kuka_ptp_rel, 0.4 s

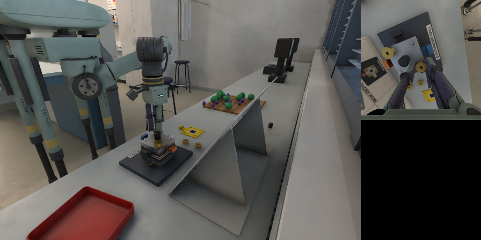R joints -73 109 75 128 66 90 54, 579 26 112, 0 0 -100, -93 36 0, 24. Torso joints 561. Base. Camera 953 -372 386, -52 75 -42, 82 57 -1

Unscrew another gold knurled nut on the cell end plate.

PTP_REL {A1 -0.15, A2 0.54, A3 0.44, A4 0.10, A5 -0.09, A6 -0.65, A7 -50.66}
GRIP(20.6)
SET_torso({t1 1.6})
